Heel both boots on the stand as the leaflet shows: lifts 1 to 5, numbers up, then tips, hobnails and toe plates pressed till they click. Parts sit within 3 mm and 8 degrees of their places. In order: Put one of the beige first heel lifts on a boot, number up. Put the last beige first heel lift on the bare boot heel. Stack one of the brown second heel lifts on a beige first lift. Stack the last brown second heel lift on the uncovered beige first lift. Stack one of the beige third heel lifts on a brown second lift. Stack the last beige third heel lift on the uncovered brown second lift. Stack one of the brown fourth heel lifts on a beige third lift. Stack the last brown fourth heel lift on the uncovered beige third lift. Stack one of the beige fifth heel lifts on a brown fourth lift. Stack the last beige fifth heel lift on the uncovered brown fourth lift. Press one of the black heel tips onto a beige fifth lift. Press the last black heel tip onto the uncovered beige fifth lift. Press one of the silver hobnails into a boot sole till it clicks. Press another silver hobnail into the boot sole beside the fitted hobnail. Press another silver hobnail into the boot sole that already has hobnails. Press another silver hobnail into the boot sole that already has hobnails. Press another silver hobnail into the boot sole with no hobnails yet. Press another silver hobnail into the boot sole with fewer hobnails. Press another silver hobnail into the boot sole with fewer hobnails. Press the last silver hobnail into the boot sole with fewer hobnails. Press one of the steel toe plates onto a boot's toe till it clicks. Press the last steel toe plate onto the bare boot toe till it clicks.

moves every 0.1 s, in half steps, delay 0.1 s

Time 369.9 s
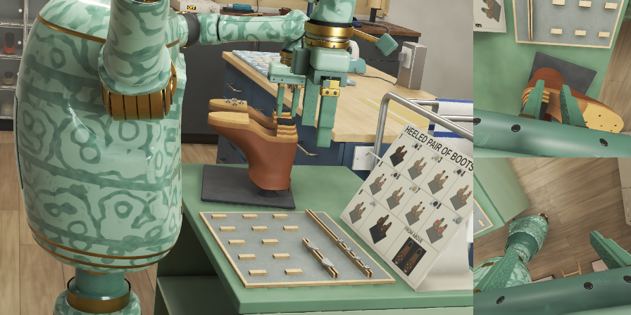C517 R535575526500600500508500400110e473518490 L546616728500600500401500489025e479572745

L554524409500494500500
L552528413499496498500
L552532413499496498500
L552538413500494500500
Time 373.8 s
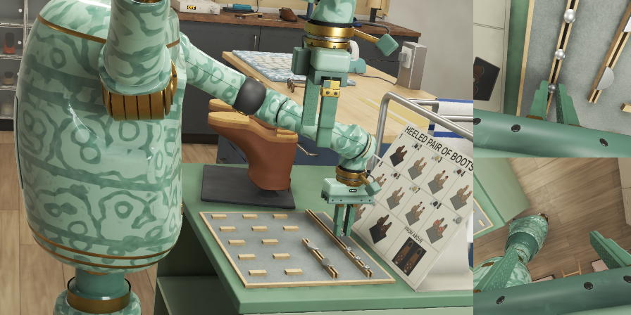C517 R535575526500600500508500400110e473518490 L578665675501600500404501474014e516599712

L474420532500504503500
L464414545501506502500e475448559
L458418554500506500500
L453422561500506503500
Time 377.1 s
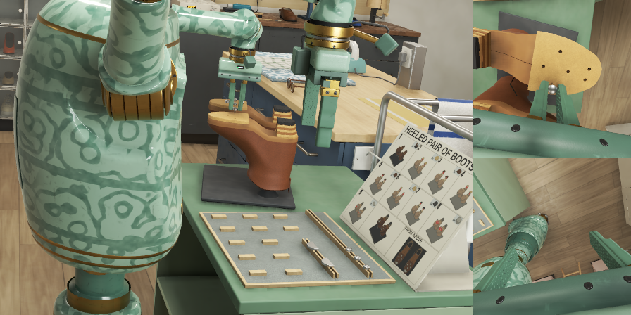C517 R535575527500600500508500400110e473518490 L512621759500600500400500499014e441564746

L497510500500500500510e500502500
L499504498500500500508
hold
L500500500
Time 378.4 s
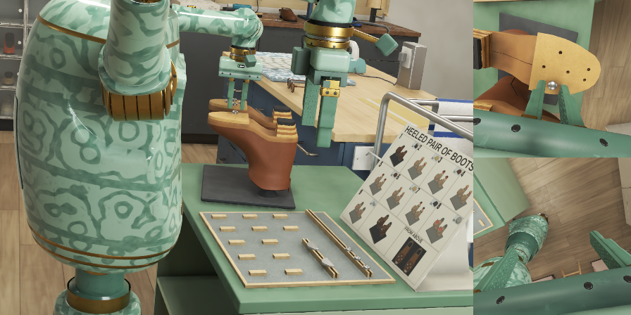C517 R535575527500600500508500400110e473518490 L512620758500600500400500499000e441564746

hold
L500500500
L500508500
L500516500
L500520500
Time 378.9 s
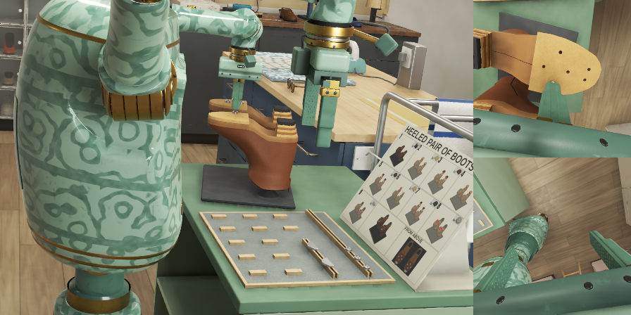C517 R535575526500600500508500400110e473518490 L512621758500600500400500499000e441564746

L499518498
L499520498
L499516498
L499506498
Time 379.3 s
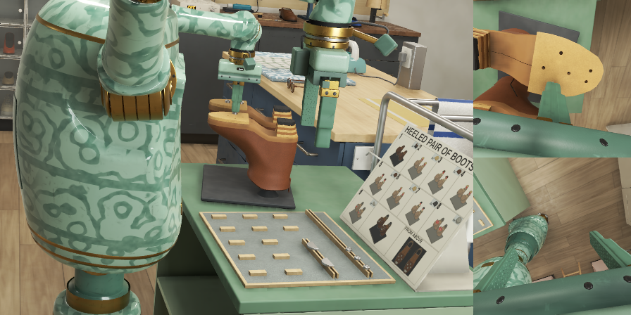C517 R535575526500600500508500400110e473518490 L512621758500600501400500499000e441564746

L499496498
L499494498
L499494498
hold
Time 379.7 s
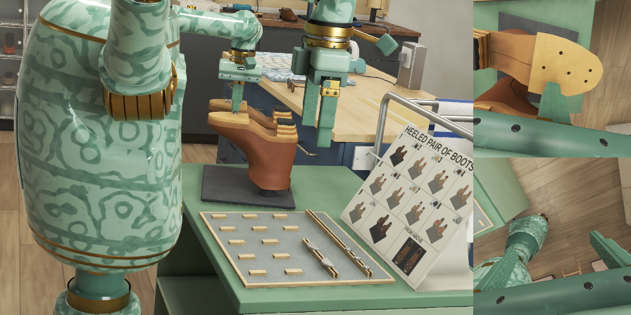C517 R535575527500600500508500400110e473518490 L512621758500600500400500499000e441564746

hold
L503482500
L504462495
L513452475500498500500
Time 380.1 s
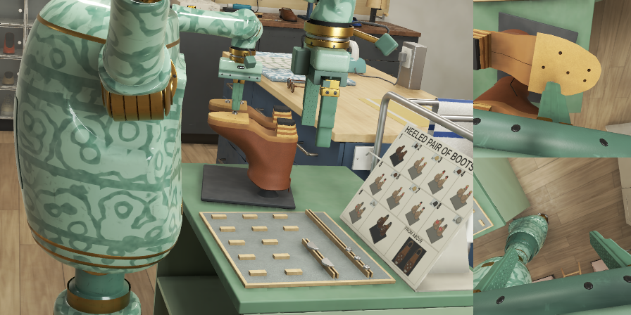C517 R535575527500600500508500400110e473518490 L513618758500600500400500499000e441564746

L528454454500496500525
L541476431500496500500
L548498415498496501500
L549514410498496501500
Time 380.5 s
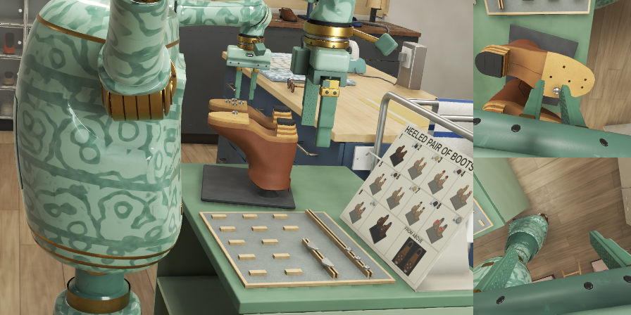C517 R535575526500600500508500400110e473518490 L519611746500600500400500496025e449564747

L548524408500494500500
L545532410500494500500
L546536412499494498500
L547540414499494498500
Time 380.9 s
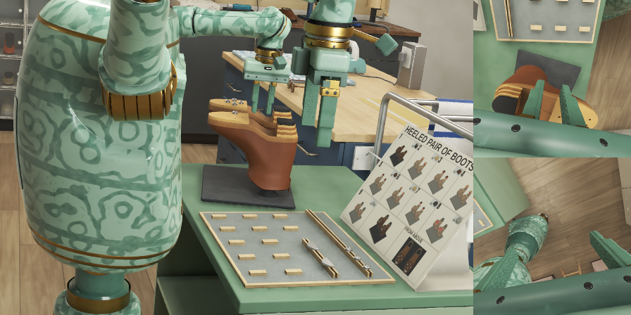C517 R535575526500600500508500400110e473518490 L530617727499600500400499492025e463569748

L547542414500496500500e576522490
L548544418500496500500
L549542420499494498500
L549548420500494500500
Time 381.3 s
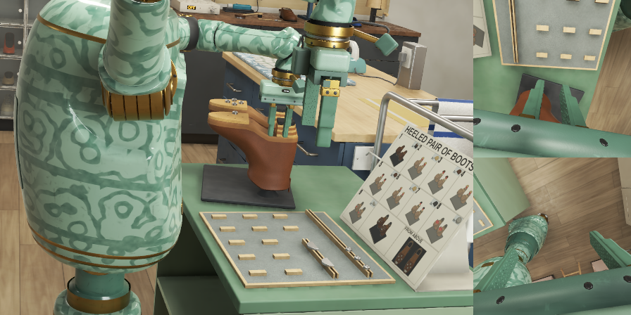C517 R535575526500600500508500400110e473518490 L541626708499600500401499488025e481575744

L552548423502494499500
L554550426500494497500
L555552428499496498500
L557552429499496498500
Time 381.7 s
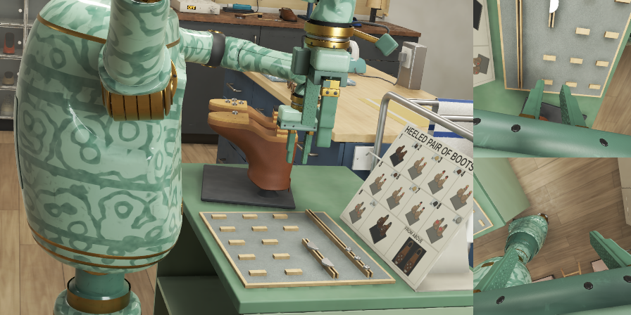C517 R535575526500600500508500400110e473518490 L552637691499600500401499483025e499582735

L559552432500494497500
L561554435500494497500
L564556439499494498500
L566558442
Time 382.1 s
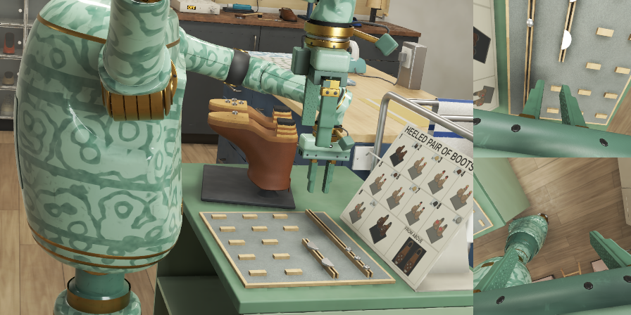C517 R535575526500600500508500400110e473518490 L566649676499600500402499479025e513590721

L567558446500496497500
L558552458500494497500
L544544469500494497500
L530534480500496497500
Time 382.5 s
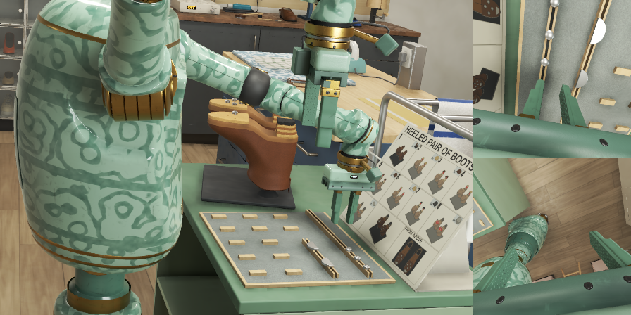C517 R536575526500600500508500400110e473518490 L579661665499600499403499475025e522597705

L517524489500496497500
hold
L501502502
hold
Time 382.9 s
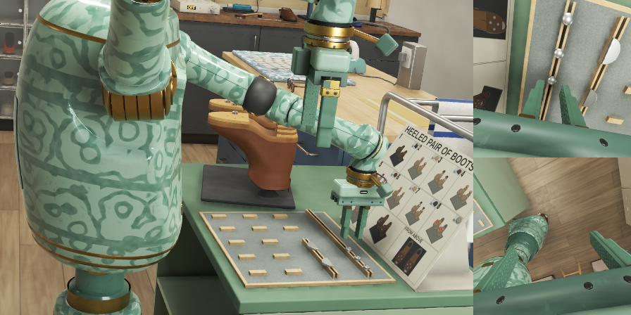C517 R535575526500600500508500400110e473518490 L582665663500600500404500473025e523598702

hold
L500512500
L498524501
L498528501
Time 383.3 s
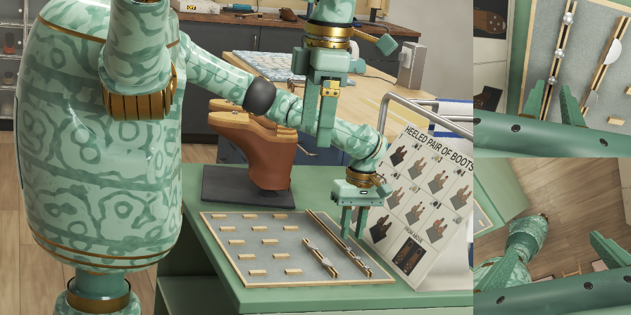C517 R535575526500600500508500400110e473518490 L582667662500600500404500473025e522600701

L498526501
L498520501
L498514501
L500506500
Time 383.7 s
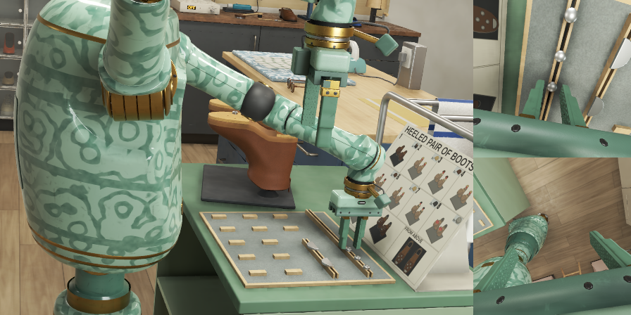C517 R535575526500600500508500400110e473518490 L582673663500600500404500473025e522602700

hold
hold
L499500498500500500475
hold
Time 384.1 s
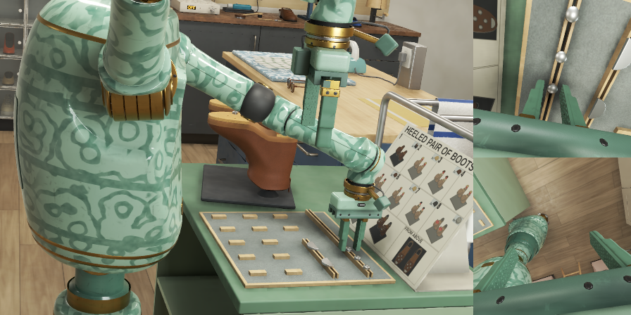C517 R535575526500600500508500400110e473518490 L582673663500600500404500473024e522602700

hold
L498498501
hold
hold
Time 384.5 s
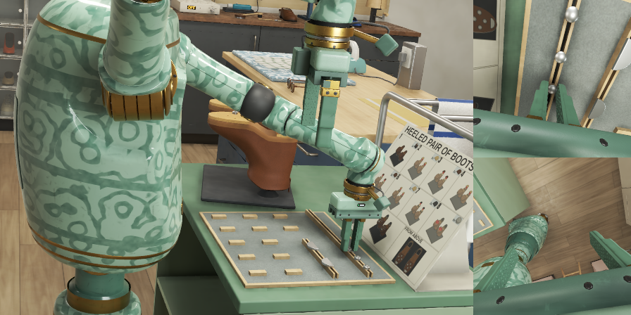C517 R535575526500600500508500400110e473518490 L582673663500600500404500473014e522602700

hold
L500482500
L498462501
L493440510500502500500
L486428521
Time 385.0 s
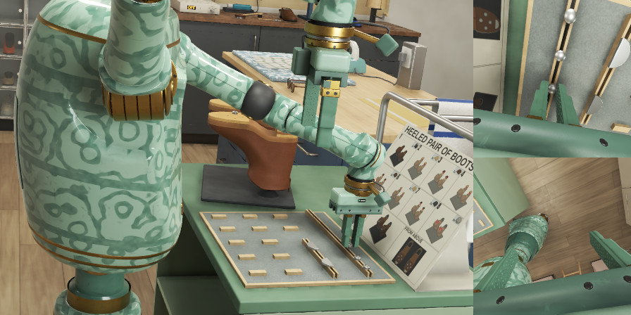C517 R536575526500600500508500400110e473518490 L582668663500600500404500473014e522599703

L474422535501504502500
L466420548501506502500
L461424558500506503500
L453428564500506503500
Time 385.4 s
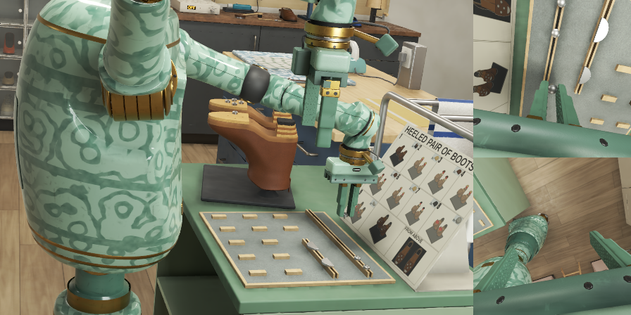C517 R535575526500600500508500400110e473518490 L576651671501600500403501477014e517590717

L451434568500506503500
L451438570500506503500
L447442573500504503500
L446446574500504503500
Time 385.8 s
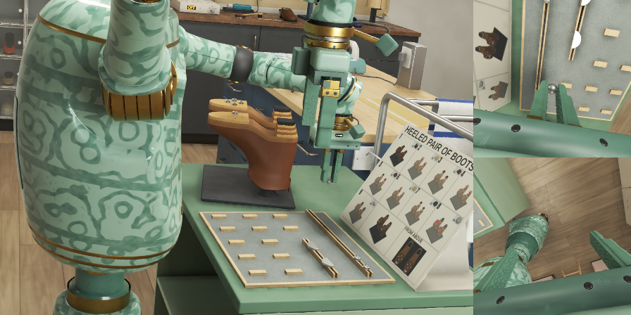C517 R535575526500600500508500400110e473518490 L565636686501600500402501481014e505582731

L444450575501506502500
L444450575500506500500
L444454578498506501500
L442458579500506503500
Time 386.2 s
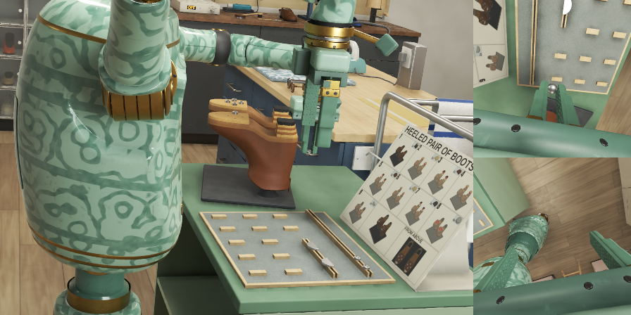C517 R535575526500600500508500400110e473518490 L553626702501600500401501485014e489576741

L442460579501506502500
L442462579501506502500
L442466582500506503500
L442470582498504501500
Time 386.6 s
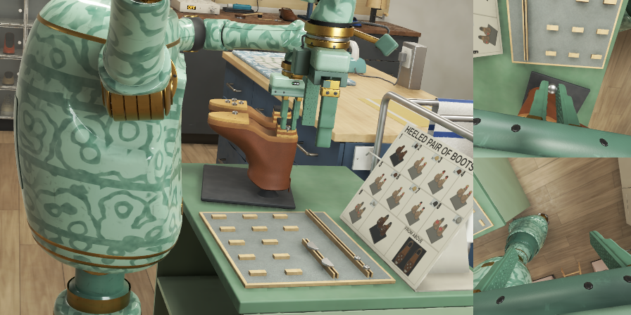C517 R535575526500600500508500400110e473518490 L541617720501600500401501490014e472570747

L440474583500504500500
L439478585500506500500
L438486583501506502500
L441496581501504502500
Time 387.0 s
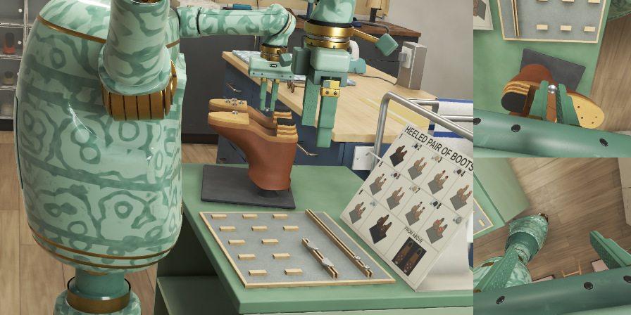C517 R535575526500600500508500400110e473518490 L528612738501600500400501494014e454566748

L449510569500504500500
L462522552500506500500
L479526531e476506498
L491524512501504502500e492508499
